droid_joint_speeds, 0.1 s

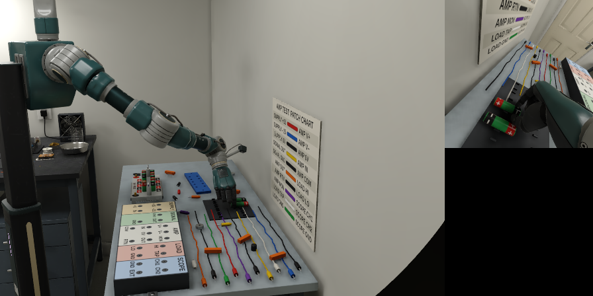R joints 41 41 -62 65 30 -93 148, 522 -409 19, 16 -8 -98, -49 -87 -1, 6, tips 15 31 125, 15 62 126, 7 44 74, -10 40 66, -21 40 59. Torso joints 891. Base. Camera -447 -1554 627, 61 75 -26, 78 -63 -1

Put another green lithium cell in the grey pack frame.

[0.00, 0.03, -0.01, 0.05, -0.01, 0.02, -0.05, 1.00, 0.000, 0.000, 0.000, 0.000, 0.000, 0.000, 0.000, 0.000, 0.000, 0.000, 0.000, -0.011, 0.000, 0.000, 0.000, 0.000, 0.000, 0.000, 0.00]
